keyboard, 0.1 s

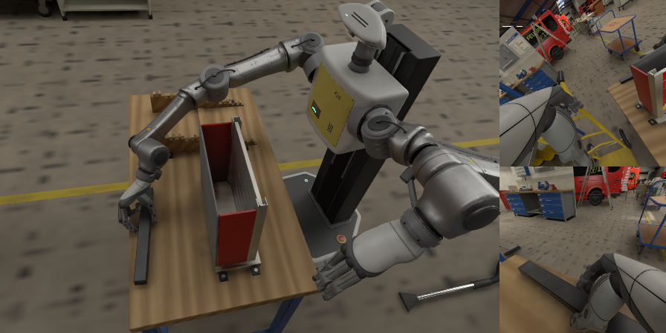R -259 947 540, 31 82 -48, -92 13 -37, 45, tips 12 13 134, 25 72 136, 7 77 135, -11 44 71. L 237 566 248, 0 100 0, 93 0 36, 104, tips 9 10 133, 25 -112 135, 6 -113 135, -11 -113 131. Base. Camera 970, 7 76 65, 100 -9 0

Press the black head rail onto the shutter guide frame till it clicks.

R> x5 index 0 -2 0
